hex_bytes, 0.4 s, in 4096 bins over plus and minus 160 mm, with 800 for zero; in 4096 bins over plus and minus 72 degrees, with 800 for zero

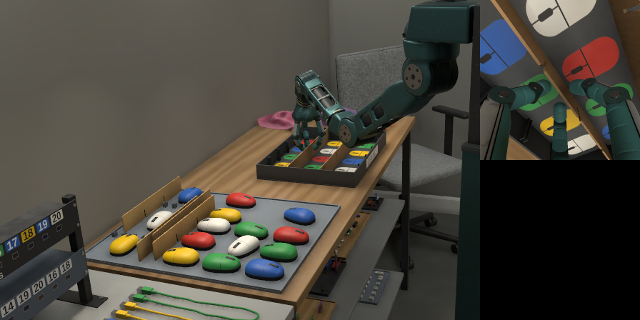R 187 651 2004, 4 100 -3, 8 -3 -100, 28, tips 0 -22 153, 19 11 152, -19 11 152. Base. Camera 701, -2 32 95, 100 7 0

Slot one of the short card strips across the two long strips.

7AB84B6A28097ED7DCD468008008007FB7F47FB800800800800800800
